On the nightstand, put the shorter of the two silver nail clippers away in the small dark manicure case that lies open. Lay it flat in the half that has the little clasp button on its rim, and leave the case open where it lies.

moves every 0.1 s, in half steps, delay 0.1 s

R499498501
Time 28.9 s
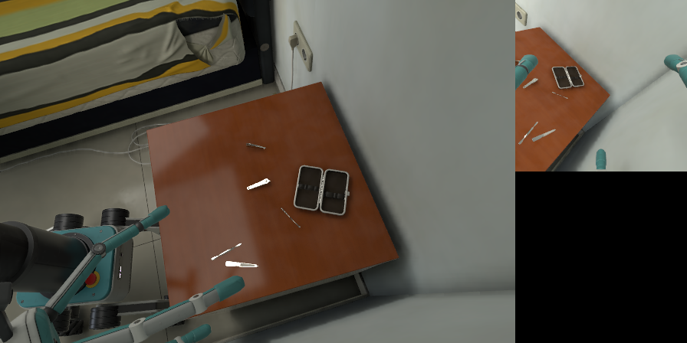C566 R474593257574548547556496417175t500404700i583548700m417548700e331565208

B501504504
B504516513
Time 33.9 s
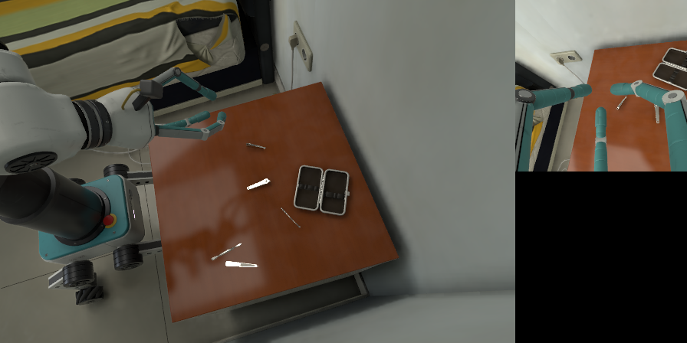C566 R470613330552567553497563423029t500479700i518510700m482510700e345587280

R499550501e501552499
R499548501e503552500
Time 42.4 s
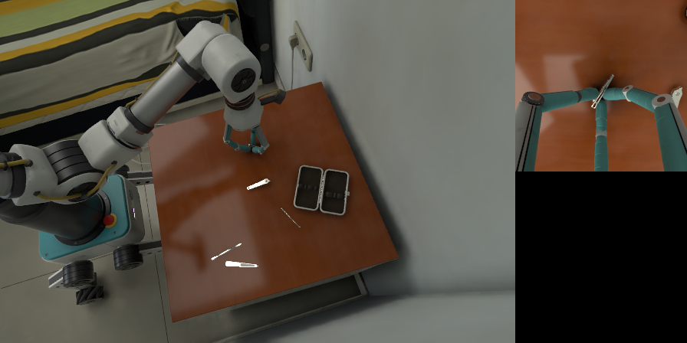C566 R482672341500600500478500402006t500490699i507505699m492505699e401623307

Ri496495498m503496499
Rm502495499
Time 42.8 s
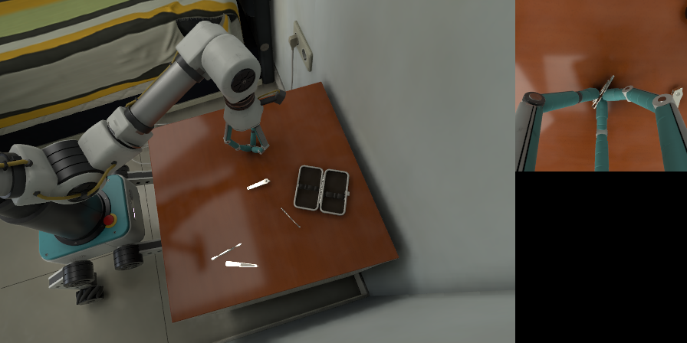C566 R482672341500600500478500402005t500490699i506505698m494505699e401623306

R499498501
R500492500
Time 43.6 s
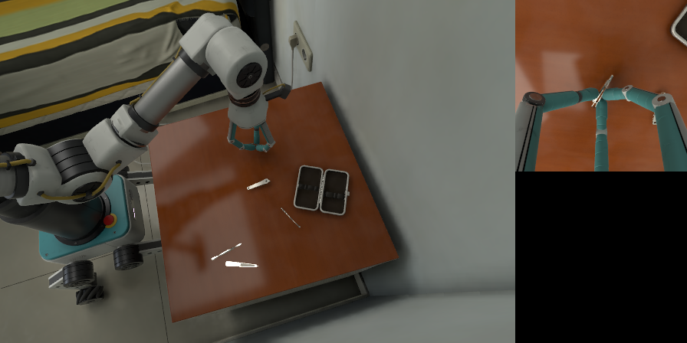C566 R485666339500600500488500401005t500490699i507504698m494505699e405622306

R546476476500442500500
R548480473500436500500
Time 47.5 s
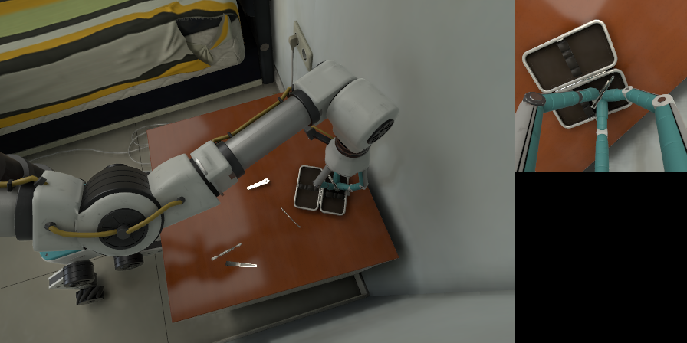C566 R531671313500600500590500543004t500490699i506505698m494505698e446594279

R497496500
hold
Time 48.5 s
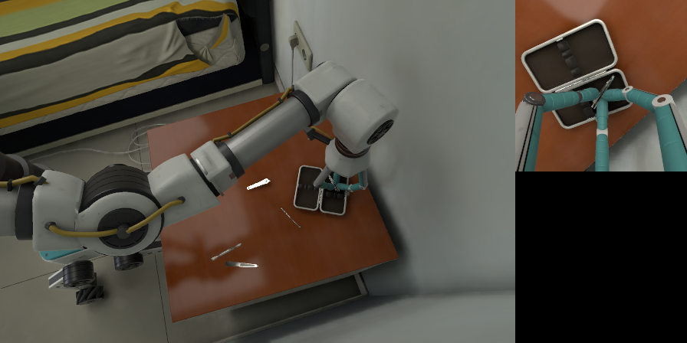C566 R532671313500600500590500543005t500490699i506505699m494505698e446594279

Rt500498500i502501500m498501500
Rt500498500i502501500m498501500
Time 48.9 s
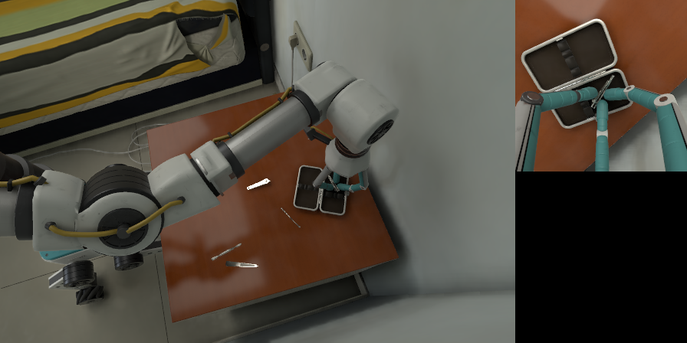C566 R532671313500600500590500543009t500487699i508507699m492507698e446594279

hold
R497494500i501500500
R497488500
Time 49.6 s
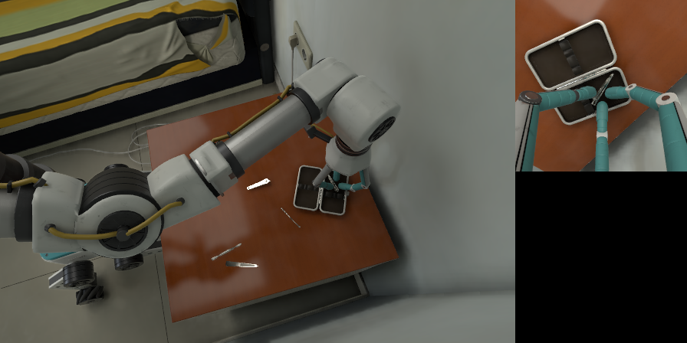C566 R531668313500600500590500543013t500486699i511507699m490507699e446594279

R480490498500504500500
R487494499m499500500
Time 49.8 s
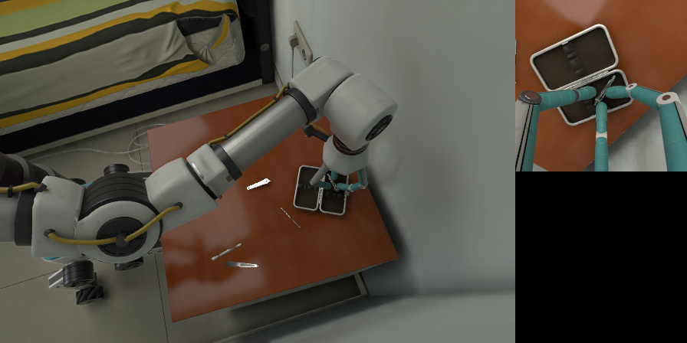C566 R530668313500600500591500541015t500486699i512507699m489507699e445595277

R494496500500502500500
hold
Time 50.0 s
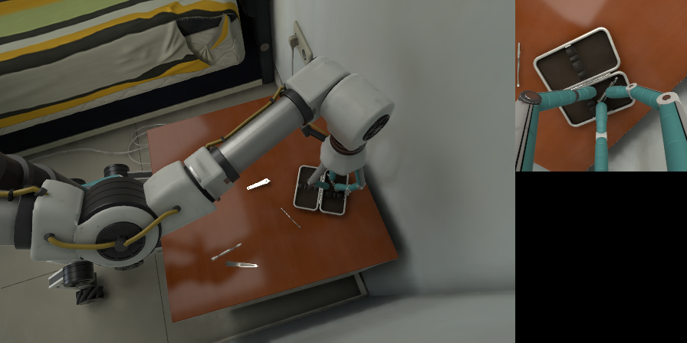C566 R529667313500600500591500541015t500486699i512507699m488507699e444597276

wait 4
R496496502
hold
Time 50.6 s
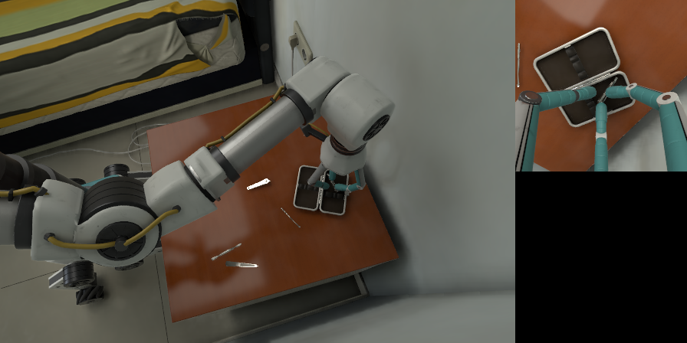C566 R529667313500600500592500540015t500486699i512507699m488507699e444597276

hold
hold
R499498499500496500500
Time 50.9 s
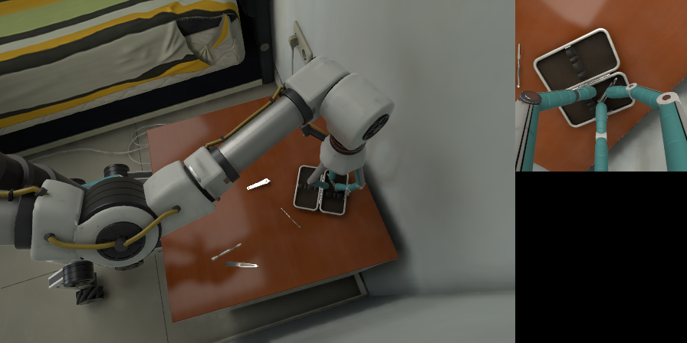C566 R529667313500600500591500540015t500486699i512507699m488507699e444597276

R499500499500494500500
R500502500499494499500
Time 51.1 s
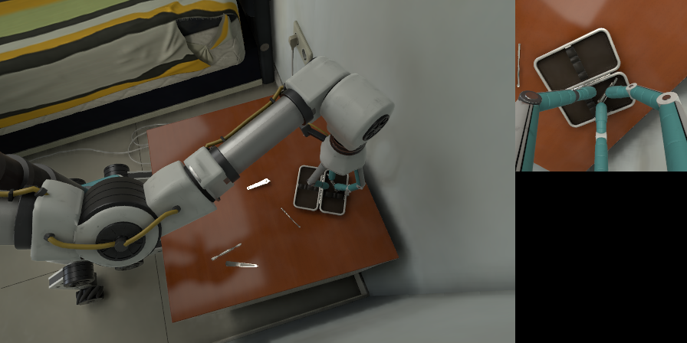C566 R529667313500600500591500541015t500486699i512507699m488507699e444597276

R500504503
R503504506
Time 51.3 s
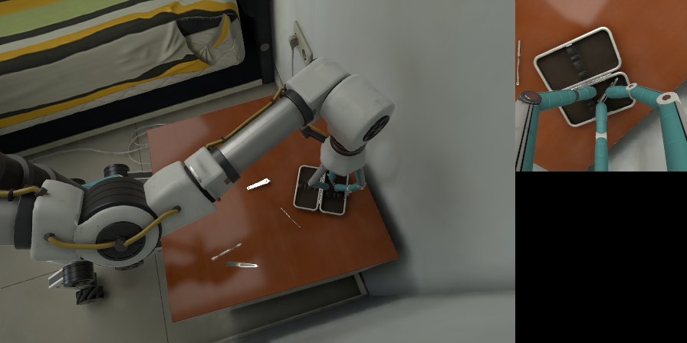C566 R529668313500600500590500543015t500486699i512507699m488507699e444597276

R504504504
R507502504
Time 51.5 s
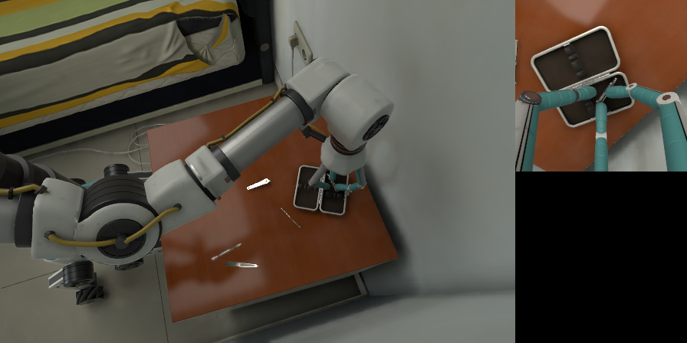C566 R530668313500600500590500543015t500486699i512507699m488507699e444596277

R506500505i501500501
R506498505m499501501
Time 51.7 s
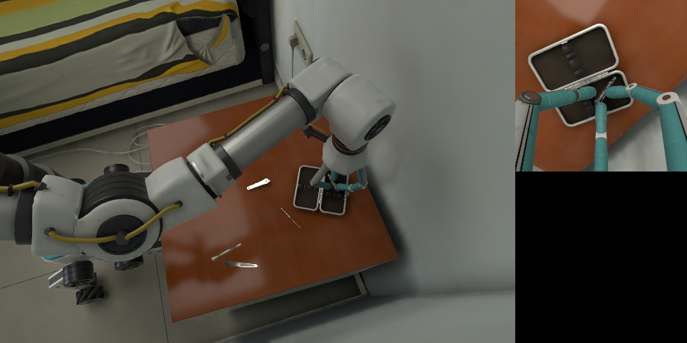C566 R531669313500600500590500543015t500486699i512507699m489507699e445595278

R506492505m498500501
R504478504
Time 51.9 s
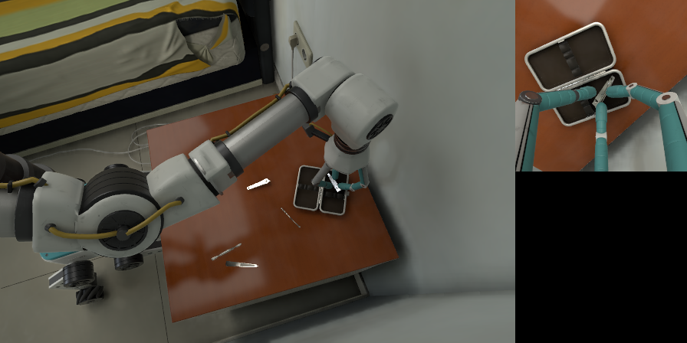C566 R531669314500600500590500543016t500486699i513507700m488507699e445595279

R503460503
R504440504501500496500
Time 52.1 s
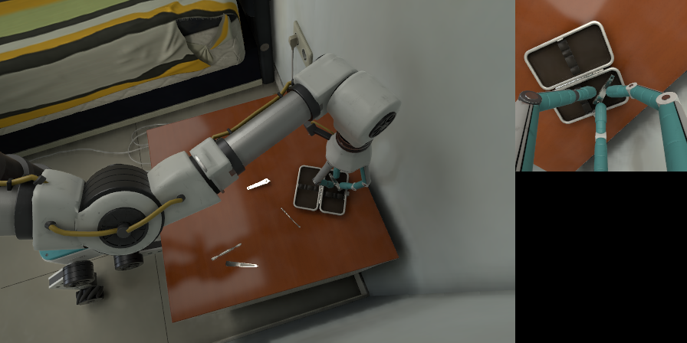C566 R532667314500600500590500543016t500486699i513507700m487507700e446594279

R510424504502500491500
R519416506505500486500
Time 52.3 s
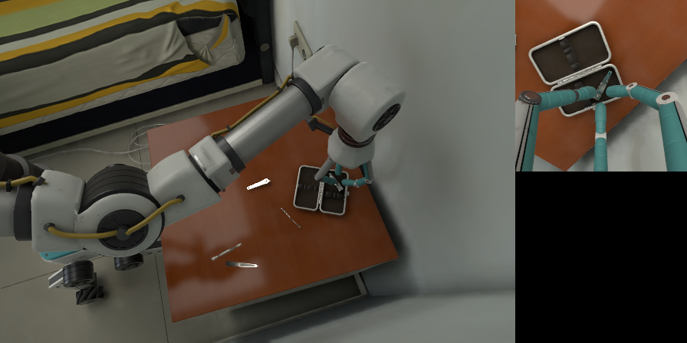C566 R533662314502600500590499543016t500486699i513507700m487507700e446593279

R527414509506500478500
R534422510506500476500
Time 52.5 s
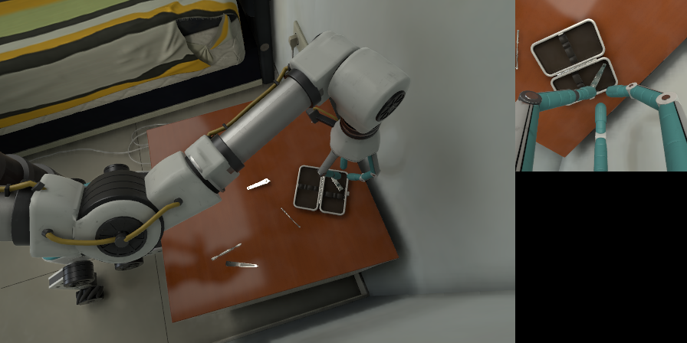C566 R535655315506600502590494543016t500486699i513507700m487507700e447593277

R533436511506500476500
R525460509
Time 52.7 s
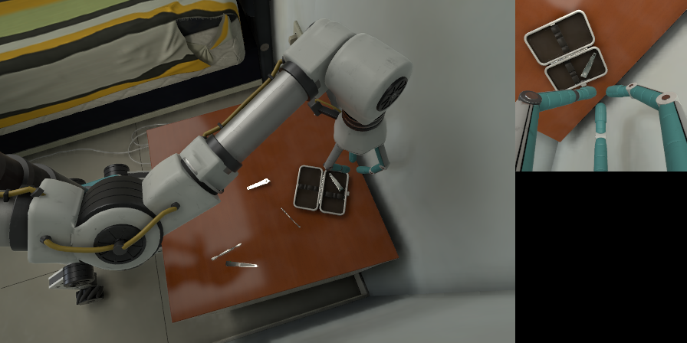C566 R539648316514599503589486543016t500486699i513507700m487507700e447593275

R512480505502500491500
hold
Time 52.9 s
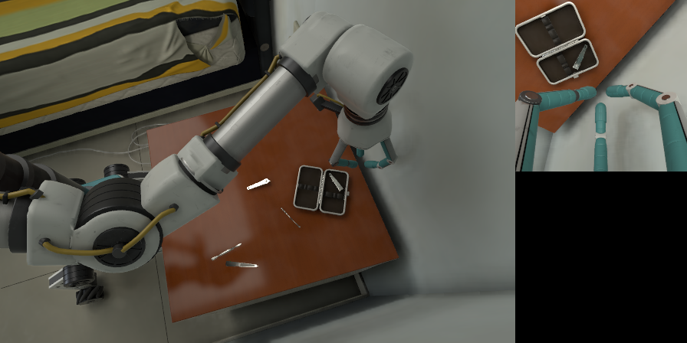C566 R541645317518598505588481543016t500486699i513507700m487507700e447593274

hold
hold
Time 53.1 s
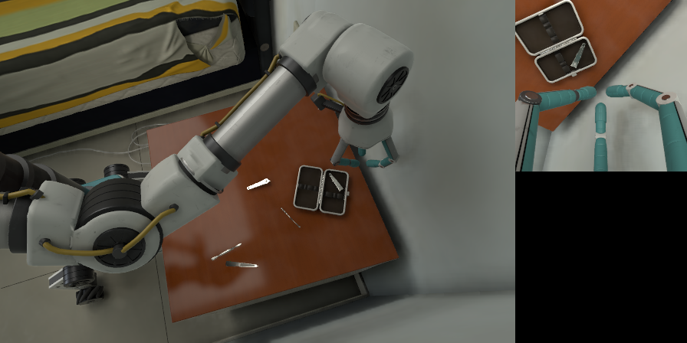C566 R542645317519598505588481543016t500486699i513507700m487507700e447593274

hold
hold
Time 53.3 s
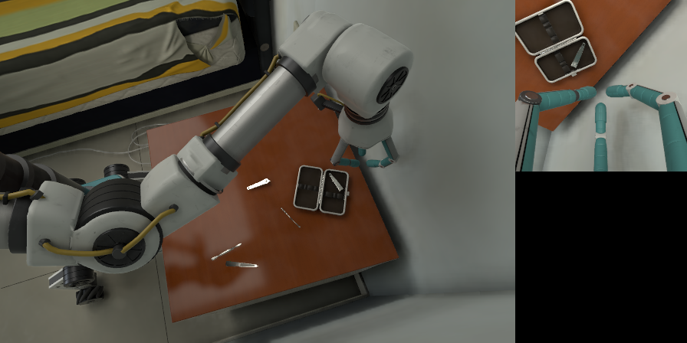C566 R542645317519598505588480543016t500486699i513507700m487507700e447593274

hold
hold
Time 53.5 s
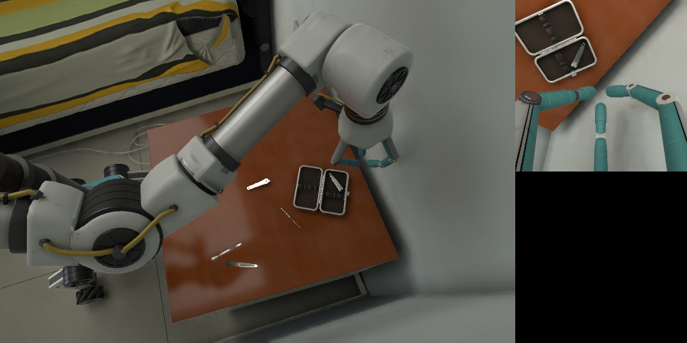C566 R542645317519598505588480543016t500486699i513507700m487507700e447593274

hold
hold
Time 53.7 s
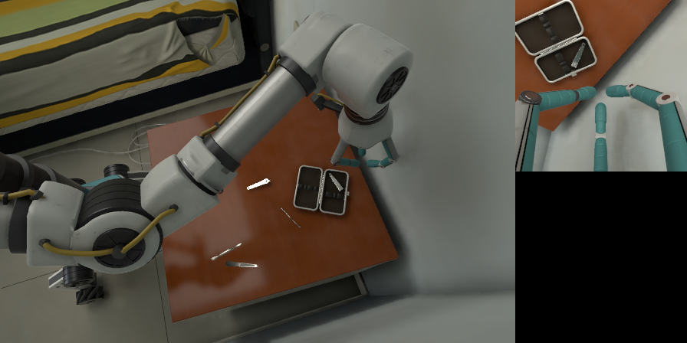C566 R542645317519598505588480543016t500486699i513507700m487507700e447593274

done
